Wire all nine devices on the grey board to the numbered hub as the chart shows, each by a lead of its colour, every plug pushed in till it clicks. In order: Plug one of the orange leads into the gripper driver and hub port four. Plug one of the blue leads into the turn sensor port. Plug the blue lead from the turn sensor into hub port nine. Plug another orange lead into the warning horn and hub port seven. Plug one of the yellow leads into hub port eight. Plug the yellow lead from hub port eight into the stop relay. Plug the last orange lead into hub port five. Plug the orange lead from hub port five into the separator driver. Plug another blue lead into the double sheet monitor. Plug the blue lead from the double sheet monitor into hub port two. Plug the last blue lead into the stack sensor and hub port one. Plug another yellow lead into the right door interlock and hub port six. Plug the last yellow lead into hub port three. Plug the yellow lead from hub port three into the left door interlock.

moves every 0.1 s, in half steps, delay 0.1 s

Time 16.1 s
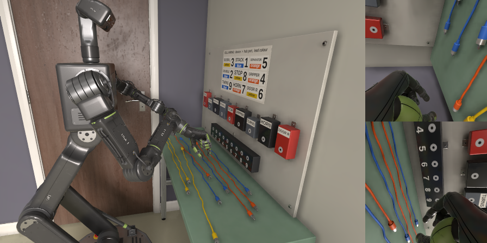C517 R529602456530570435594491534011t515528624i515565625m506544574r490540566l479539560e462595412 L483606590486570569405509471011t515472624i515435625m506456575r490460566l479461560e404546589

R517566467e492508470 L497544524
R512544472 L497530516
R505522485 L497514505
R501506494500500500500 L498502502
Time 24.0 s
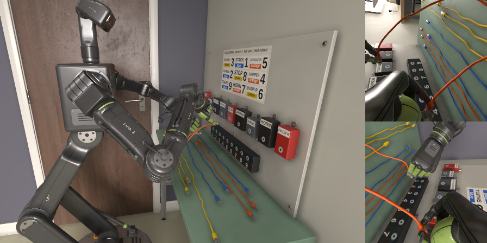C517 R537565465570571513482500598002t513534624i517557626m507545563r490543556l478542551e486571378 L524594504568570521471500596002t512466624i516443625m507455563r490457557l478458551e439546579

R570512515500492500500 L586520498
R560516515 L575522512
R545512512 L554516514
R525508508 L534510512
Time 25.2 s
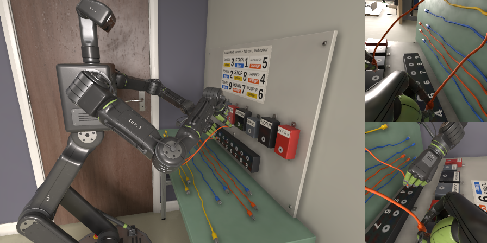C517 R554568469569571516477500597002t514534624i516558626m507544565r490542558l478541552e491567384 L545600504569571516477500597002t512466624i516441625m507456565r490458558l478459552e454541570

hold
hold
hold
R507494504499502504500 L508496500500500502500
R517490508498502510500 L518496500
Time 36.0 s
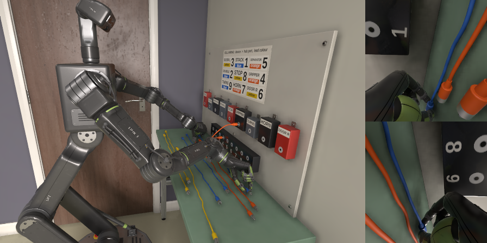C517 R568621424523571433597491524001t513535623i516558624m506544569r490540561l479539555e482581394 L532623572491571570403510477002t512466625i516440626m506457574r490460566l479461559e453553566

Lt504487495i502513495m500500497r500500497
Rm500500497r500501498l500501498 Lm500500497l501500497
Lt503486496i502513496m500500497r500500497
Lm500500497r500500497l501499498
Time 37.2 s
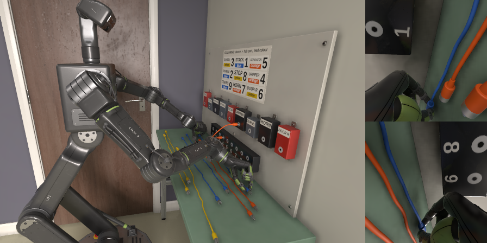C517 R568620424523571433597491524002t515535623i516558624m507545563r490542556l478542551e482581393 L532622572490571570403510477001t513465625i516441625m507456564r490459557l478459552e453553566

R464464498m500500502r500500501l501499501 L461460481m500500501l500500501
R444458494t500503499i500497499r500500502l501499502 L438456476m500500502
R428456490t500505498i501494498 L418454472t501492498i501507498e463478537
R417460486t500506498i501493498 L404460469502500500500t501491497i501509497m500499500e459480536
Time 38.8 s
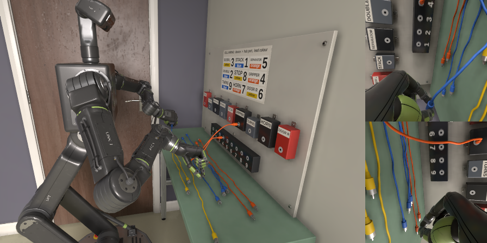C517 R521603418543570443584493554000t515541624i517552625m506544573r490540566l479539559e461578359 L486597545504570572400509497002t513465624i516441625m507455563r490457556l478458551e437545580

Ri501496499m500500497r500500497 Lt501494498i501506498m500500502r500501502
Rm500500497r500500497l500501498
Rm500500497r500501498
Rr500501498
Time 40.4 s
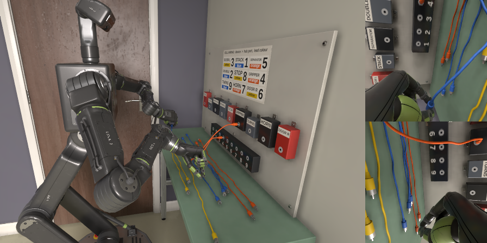C517 R521603418542570442584493553000t515541624i517553626m506544568r490541560l479540555e461578359 L486597545504570572400509497002t513465624i516441625m507455565r490458558l478459553e436545581

R533512507500530498500t500492500i499508500m500500504r500500502l500500502
R533514507500532498500t500487500i499513500m500500506r499500504l500499504
R531512507500532498500i499512501m500500502
R532512505500532498500m500500502r500500502l500500502
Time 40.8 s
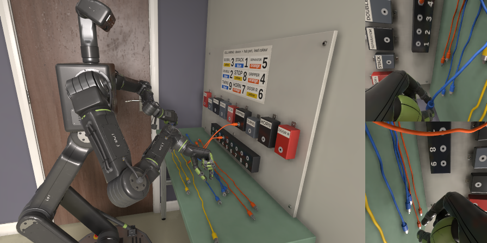C517 R528606419529570435594492533006t515532624i516562625m507544573r490541563l478539558e465584369 L486597545504570571400509497002t513465624i516441625m507455565r490458558l478459553e437545581

R532512505500534498500i499503500r500500502
R534514505502532498500l501500501
R541516507500524498500r500499501
R547520508500516498500
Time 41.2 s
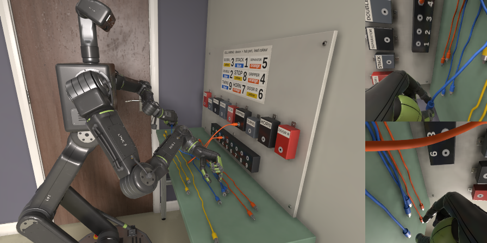C517 R535609420514570430599491510012t515528624i515566626m507544574r490541566l479539560e469587382 L486597545504570571400509497002t513465624i516441625m507455565r490458558l478459553e437545581

R541520507
R532514505
R516506501t500501500
R504500499
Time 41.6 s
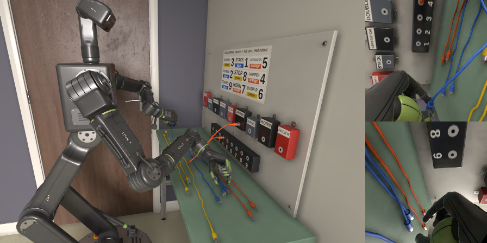C517 R543613422510570430599491505012t515527624i515566626m507544574r490540566l479539560e473587389 L486597545504570571400509497002t513465624i516441625m507455565r490458558l478459553e436545581

hold
R498498498500500500500
hold
hold
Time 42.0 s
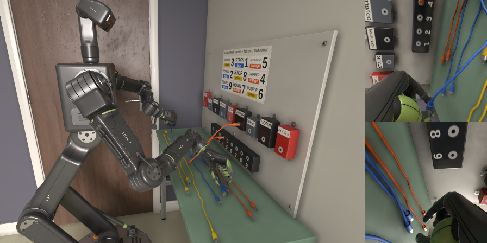C517 R544613422510570430599490505011t515528624i515566626m507544574r490540566l479539560e473587390 L486597545504570571400509497002t513465624i516441625m507455565r490458558l478459553e436545581

hold
hold
hold
hold
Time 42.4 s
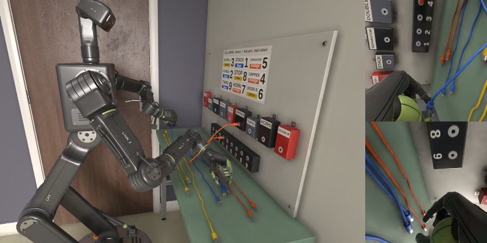C517 R544613422510570430599490505011t515528624i515566626m507544574r490540566l479539560e473587390 L486597545504570571400509497002t513465624i516441625m507455565r490458558l478459553e436545581

hold
hold
hold
R500504490e504496491
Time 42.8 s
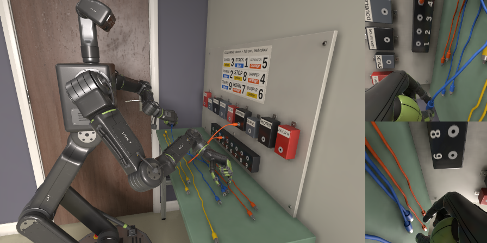C517 R544613422510570430599490505011t515528624i515566626m507544574r490540566l479539560e473587390 L486597545504570571400509497002t513465624i516441625m507455565r490458558l478459553e436545581

R502512482
R504520474
R502524472
R502522482
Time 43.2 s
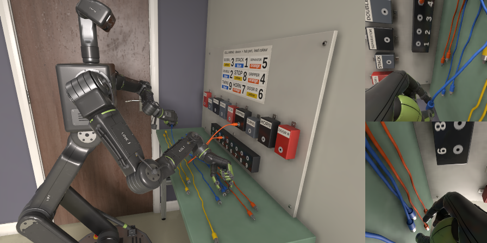C517 R544617418510570430599490505011t515528624i515566626m507544574r490540566l479539560e473587387 L486597545504570571400509497002t513465624i516441625m507455565r490458558l478459553e436545581

R500518498
R501512513
R502504519
R504500521
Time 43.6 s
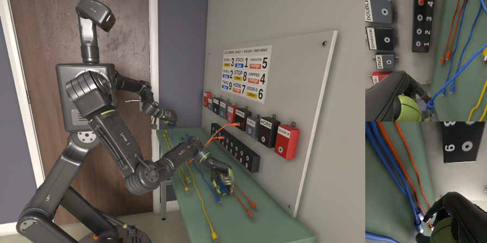C517 R545620418510570430599490505011t515528624i515566626m507544574r490540566l479539560e472588387 L486597545504570571400509497002t513465624i516441625m507455565r490458558l478459553e436545581

R502502519
R501504513
R501504506
R499504504
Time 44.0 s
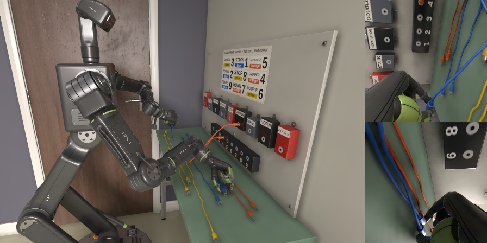C517 R546621421510570430599490505012t514528624i515567626m507544574r490540566l479539560e473588390 L486597545504570571400509497002t513465624i516441625m507455565r490458558l478459553e436545581

Ri500499500
Rt503500501
Rt504500501
Rt505501501i500499500
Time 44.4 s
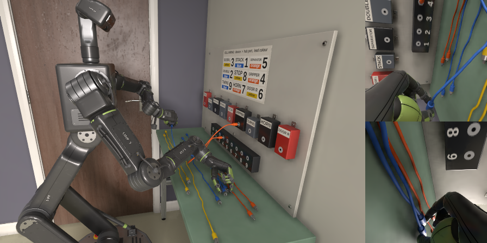C517 R546622422510570430599490505012t512528624i515566626m507544574r490540566l479539560e473588391 L486597545504570571400509497002t513465624i516441625m507455565r490458558l478459553e436545581

Rt506501500
Ri500498499
R498502498t507501500
Rt507501500
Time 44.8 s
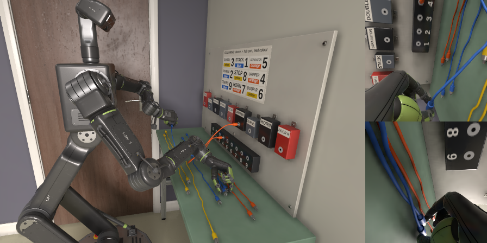C517 R546621422510570430599491505011t512528624i515565625m507544574r490540566l479539560e473588391 L486597545504570571400509497002t513465624i516441625m507455565r490458558l478459553e436545581

R498504500t508501500
hold
Rt509501500
Rt510501500
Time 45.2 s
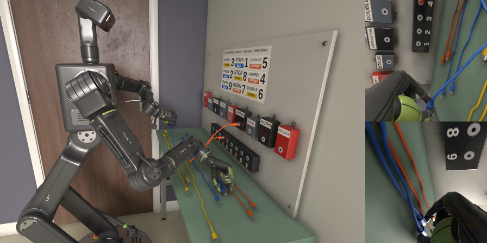C517 R546622422510570429599491505011t512528624i515565625m507544574r490540566l479539560e473588391 L486597545504570571400509497002t513465624i516441625m507455565r490458558l478459553e437545581

Rt510502500i500500501
R498502500t511502500
Rt507503500
R498502500t504508499i501494499m500500499r500500499l500500499
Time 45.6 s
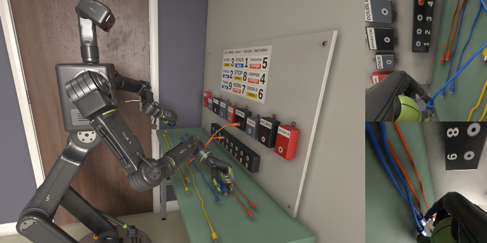C517 R546621422510570429599491505012t513528624i515565626m507544574r490540566l479539560e473588391 L486597545504570571400509497002t513465624i516441625m507455565r490458558l478459553e437545581

Rt503513497i501490497m500500497r500500497l500500497
Rt504515496i502488496l501500497
Rm500500497r500500497
Rt503509498i501492498m500500497r500500497l501501497
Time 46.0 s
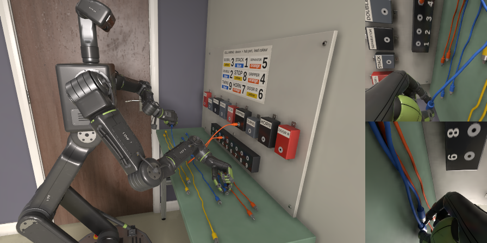C517 R546622422510570430599491505001t513535623i516560624m507544571r490540563l479539557e473588391 L486597545504570571400509497002t513465624i516441625m507455565r490458558l478459553e436545581

Rt503508498m500500497
Ri501492497m500500497r500500497l500500498
Rt503509498i502490497m500500497r500501497l500500498
Rm500500497l500500498
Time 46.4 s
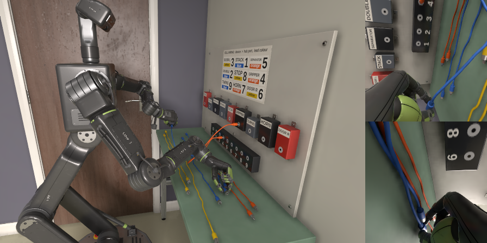C517 R546622422510570430599490505001t513535623i516559624m507544567r490540560l479540554e473588391 L486597545504570571400509497002t513465624i516441625m507455565r490458558l478459553e436545581

hold
Rm500500497r500501498l500501498
hold
R499496496
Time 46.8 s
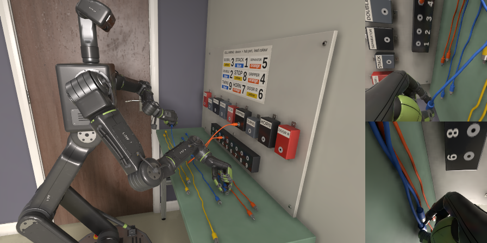C517 R546622422511570430599490505001t513536623i516559625m507544564r490541557l479540552e473588391 L486597545504570571400509497002t513465624i516441625m507455565r490458558l478459553e436545581

R498494498m500501499r499501499l500501499
R498488500t503507498i501492497
R494478501t501503499i500496499r500502499
R478466499t501502499i500497499m500500501r500501501l500500501
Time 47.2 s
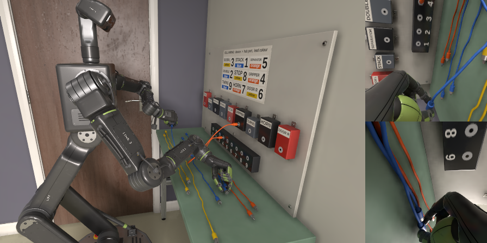C517 R546620422510570430599490505002t515535624i516560625m507545563r490542556l478542551e473588391 L486597545504570571400509497002t513465624i516441625m507455565r490458558l478459553e436545581

R458458497t500503499m500500502r500500502
R434450494i500496499l501499502
R416446490t500505499i501495498l501500501
R404448489500496502500t500506499i501493498r500500499l501500500e460516477
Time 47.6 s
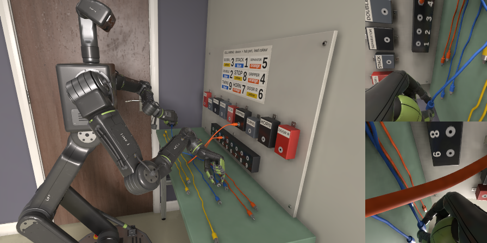C517 R535611422511571430599490505003t515535624i516560625m507545564r490542558l478541552e471588388 L486597545504570571400509497002t513465624i516441625m507455565r490458558l478459553e436545581

R402454489500490502500t500507498i501492498m500500499l500501499e438528484 L501496496
R418462492498478502500t500509497i501491497e432530483 L511490478
R439466497496468501500t500510497i501490497r500501499e437522478 L524482458500502500500
R461464502496464501500i502490496l500500499e447516482 L536472436500508500500
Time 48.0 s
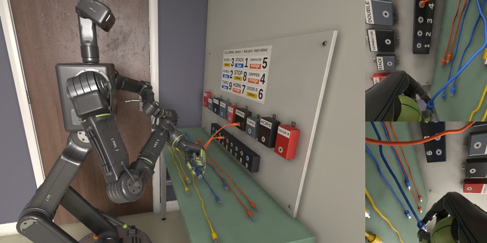C517 R517602420519570432598491518001t515536624i516559625m507545563r490542557l478542552e459593383 L488596542504570571400509497002t513465624i516441625m507455565r490458558l478459553e438546579

R480460508498462502500t500508498i501491497e461510489 L544464422502516500500
R502464519498462502500t500504499i501495499e490500492 L544464420502526502500
R518468529498462502500t500503499i501496499m499500501r500499500l501500501 L541466423502534502500
R530470533498462502500r500499501l501499502 L538468429502536502500i501507498
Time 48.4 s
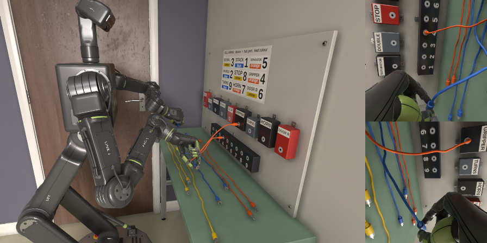C517 R516594424537569438589492545002t514535624i516560625m507545563r490543556l478542551e451595379 L497589526514569571401508512002t513465624i516441625m507455565r490458558l478459553e451545570

R534470534498462502500t500504499m500500502 L538468429500536502500t501494499l501500501
R534468530500462502500t500506498i501494498m500500501 L538468429500536502500e532472476
R535464526500462502500t500508498i501493498m500500499l500501499 L538468429502538500500t502493499
R532460521500462502500t501509497i501492497r500501499 L538466429502538500500t502491498i501508498l500500499
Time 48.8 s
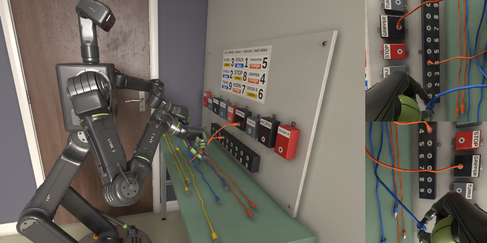C517 R524588431552569450573495568002t514535624i516559625m506545565r490542558l479541553e458591377 L507582510531569565408506538002t513466625i516442625m507455565r490458558l479459553e459541565

R529460517500462500500t501510497i501490497 L536466430500536502500t502490497i501509497m500500499r500500499
R520462513500460500500t501511497i501489497r500501499 L538466430500536502500t502489496i501511496m500500498r500499498l500499498
R512470509498460502500m500500499 L538468430500538502500t502488496i501512495e519472480
R503478505500462502500i502488496 L540468431500538502500t502486496i502513496e519466480
